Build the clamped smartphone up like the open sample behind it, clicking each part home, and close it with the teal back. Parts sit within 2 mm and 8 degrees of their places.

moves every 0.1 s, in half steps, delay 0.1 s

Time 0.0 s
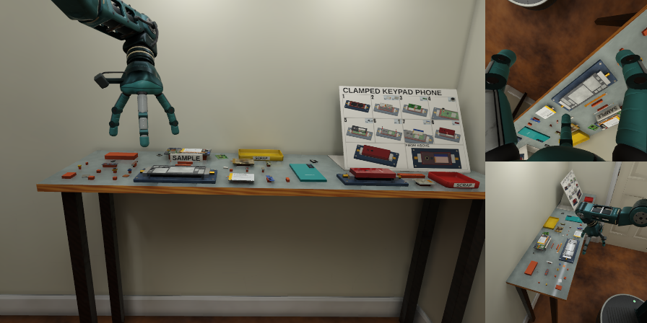C516 R441537430500600500472500596148t500416653i573542653m427542653e421460386

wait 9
R499500503500502500500
R486496514501508502500t500506500i495497500m505497500
R473490525503516503500t500512500i490494500m510494500
R459488534507524502500t500511500i490494500m510494500
R450490539511530500500t500509500i491495500m509495500
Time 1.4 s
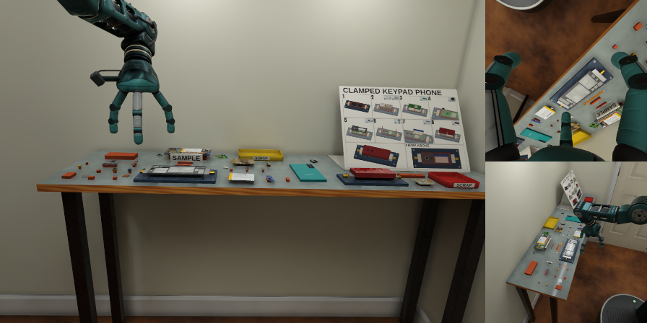C516 R437536434499600502480498598134t500425653i565538653m435538653e420457389

R444496540521530499500t500506500i491495500m509495500
R442502534528528496500t500505500i491495500m509495500
R437502521523524498500t500505500i491495500m509495500
R435500515514520503500t500507500i491495500m509495500
R435502509507516506500t500508500i491495500m509495500
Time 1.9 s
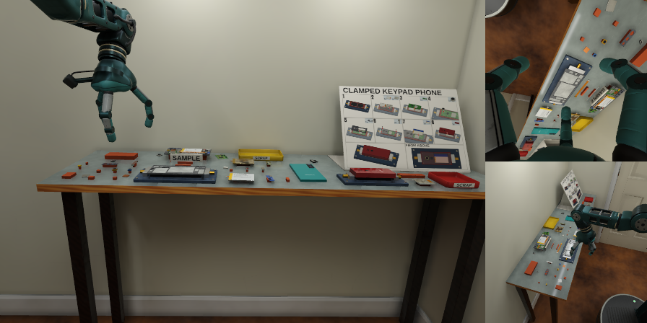C516 R422535443503598519505481598108t500434653i552530653m448530653e414462385

R433504503501514508500t500508500i490494500m510494500
R432504499499514509500t500508500i490494500m510494500
R433502497500514506500t500508499i490494495m510494495
R433500492500512506500t500508500i490494490m510494490
R433500491500510506500t500508500i490494486m510494486
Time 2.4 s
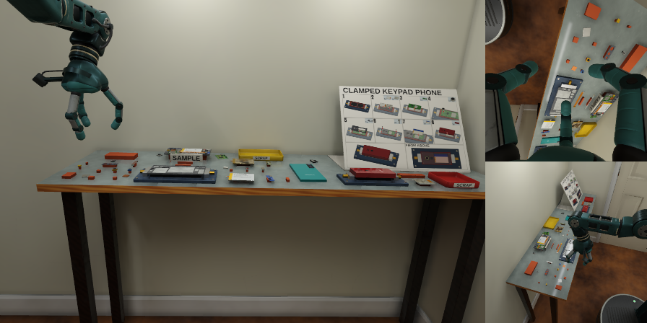C516 R404536443500598520520480596076t500447652i537521650m463521650e407464384

R434502488498510507500t500511495i490494488m510494488
R435504490498510507500t500512491i490494493m510494493
R434504488500510506500t500511488i491495497m509495497
R435504485500510506500t500512488i491495499m509495499
R436502483498510507500t500510492
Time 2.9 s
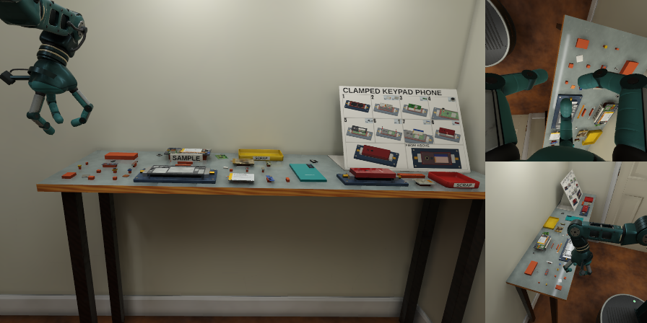C516 R386536440497598520530482594042t500464642i522513637m478513637e401466381

R436502481498508507500t500508496i495497500m505497500
R433504480500508506500t500506499i496497500m504497500
R430504479499508504500t500505500
R433504475498508505500t500504500
R435502473498506505500t500506500
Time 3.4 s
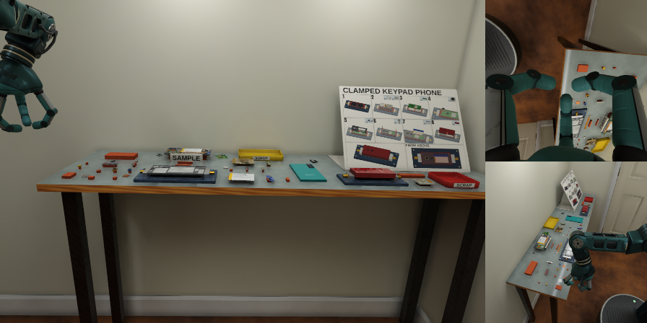C516 R367537435494598519538485591023t500476636i515509637m485509637e394468377

R440504469498506505500t500505500
R444504463498508505500t500505500
R450506456498508505500t500501499i497498498m503498498
R455504453495508504500t500504497i492496495m508496495
R461506446494508502500t500501499i498499499m502499499
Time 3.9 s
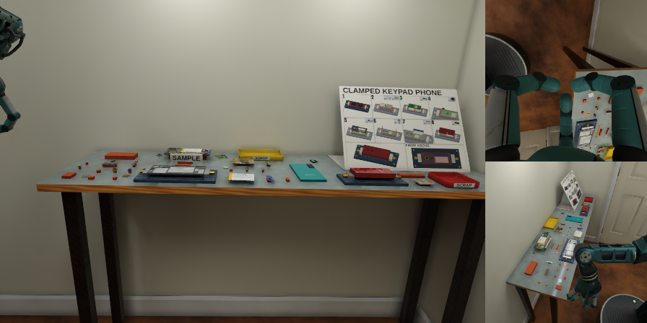C516 R352538425492598517545488588016t500482636i513508636m487508636e390471371

R469506443496506501500t500504499i496498498m504498498
R475506439496506501500t500500502i504503503m496503503
R483506436494506500500
R491506433494506500500
R496508431495506498500
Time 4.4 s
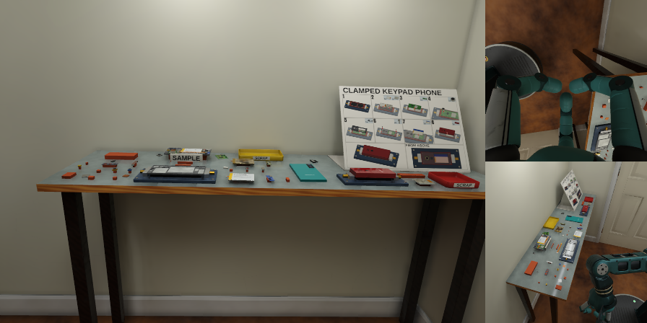C516 R345540409492599513551493586014t500484636i513507636m487507636e389477360

R499508422495506498500
R499508409492506496500
R501510397492506496500
R501512391492508496500
R502510389490508497500
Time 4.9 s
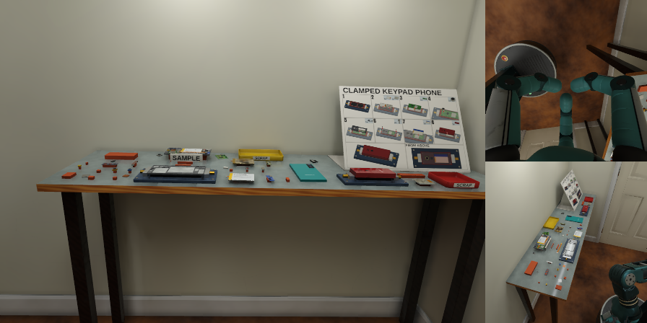C516 R345542385496600508556496583016t500484636i514508636m486508636e395482344

R501510391490508497500
R502510401492506496500
R501508415492506496500
R500506436
R499504458496504499500
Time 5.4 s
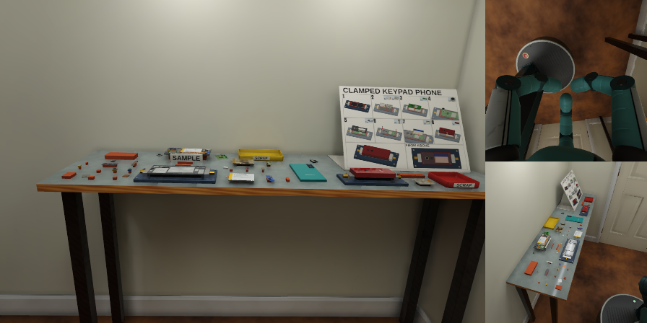C516 R345545358500600501561499579016t500484636i514508636m486508636e405484329

R501502478
hold
hold
hold
B500500495
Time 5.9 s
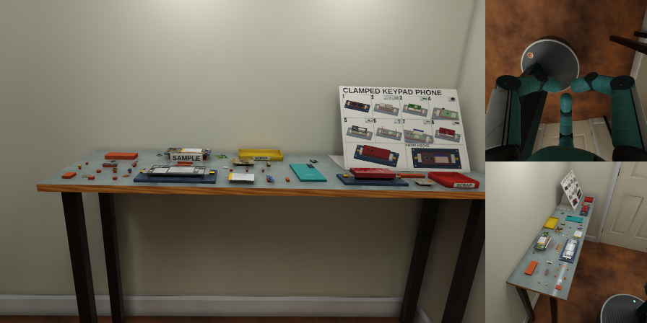C516 R345545354500600500562500578016t500484636i514508636m486508636e408484327

B502500482
B504500464
B505500448
R501502504 B505500440
B506500439
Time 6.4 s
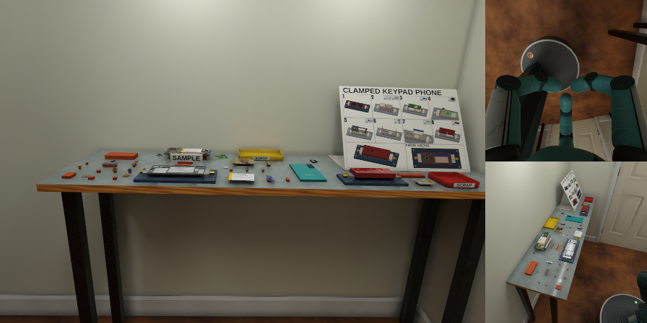C516 R351545363500600500571500571016t500484636i514508636m486508636e409484328

B505500447
B504500461
B502500481
B503500492
R497500499 B507500490
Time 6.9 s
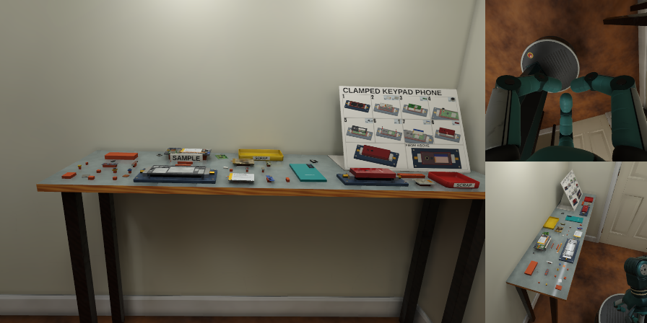C516 R359545374500600500580500560016t500484636i514508636m486508636e412484331

B514500479
R501500504 B522499467
B528499456
B534498447
B539498439
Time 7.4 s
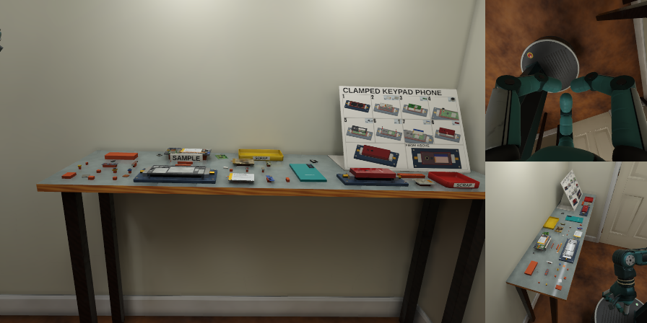C516 R366545389500600500586500551016t500484636i514508636m486508636e414484339

B544497433
B547497428
B549496424
R503500503 B551496421
B552496420
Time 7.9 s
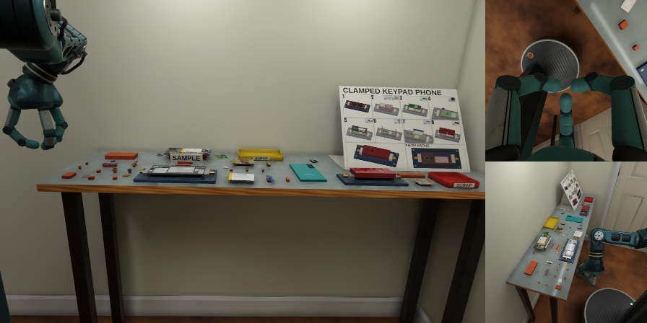C516 R391545423500600500597500526016t500484636i514508636m486508636e423484361

B551496422
B550496423
B548496427
B545497432
B540497439
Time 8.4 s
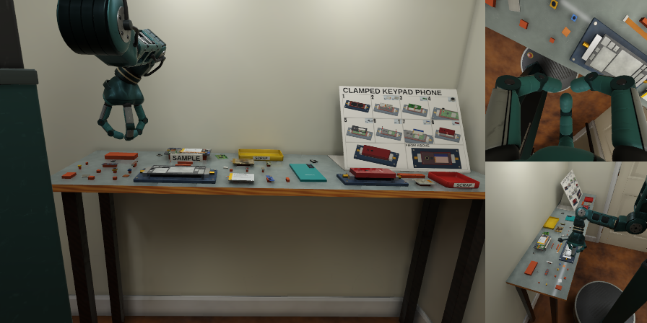C516 R427545451500600500600500497016t500484636i514508636m486508636e439484383

B535497445
B530498454
R497498497 B524498465
B518499475
B511499484
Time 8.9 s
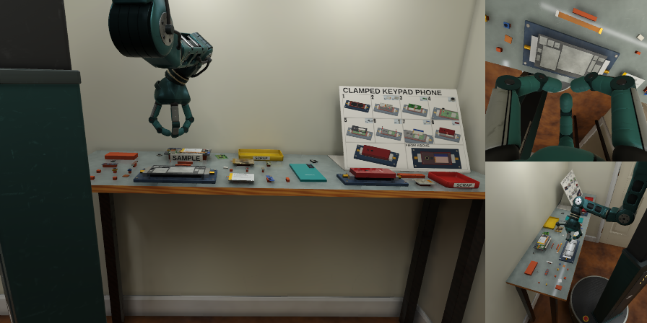C516 R452545462500600500598500479016t500484636i514508636m486508636e454484394

R496500499
hold
hold
hold
R502500499
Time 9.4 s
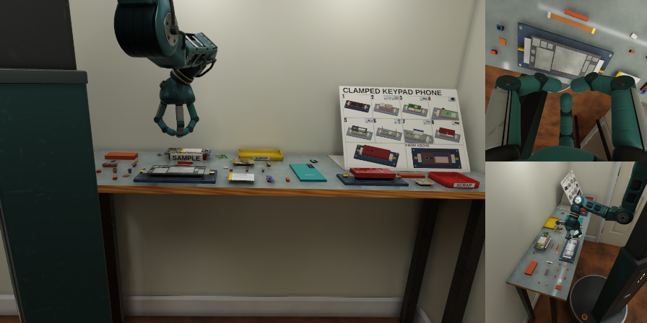C516 R454545463500600500598500478016t500484636i514508636m486508636e456484395

hold
hold
hold
hold
R515506505500510500500
